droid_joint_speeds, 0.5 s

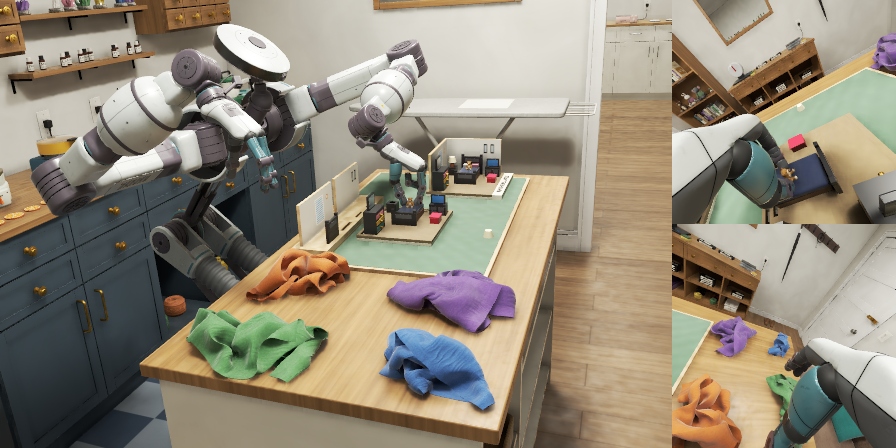R joints 132 99 -60 116 -97 93 -145, 523 -605 300, 1 1 -100, 93 -36 1, 119, tips 21 -14 152, 30 130 154, 6 130 155. L joints 148 25 -108 121 65 -83 111, 674 -42 81, 3 -2 -100, -98 -21 -2, 5, tips 21 -40 153, 24 -77 154, 9 -55 79. Torso joints 275. Base. Camera 1311 -1730 670, -44 83 -34, 90 44 -7

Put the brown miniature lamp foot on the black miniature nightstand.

[0.00, 0.00, 0.00, 0.00, 0.00, 0.00, 0.01, 0.00, 0.000, 0.000, 0.000, 0.000, 0.000, 0.000, 0.000, 0.000, 0.000, 0.07, 0.12, 0.03, 0.08, 0.04, 0.07, -0.18, 0.86, -0.001, 0.017, 0.001, -0.002, -0.015, 0.001, 0.000, 0.000, 0.015, 0.001, 0.000, 0.000, 0.000]
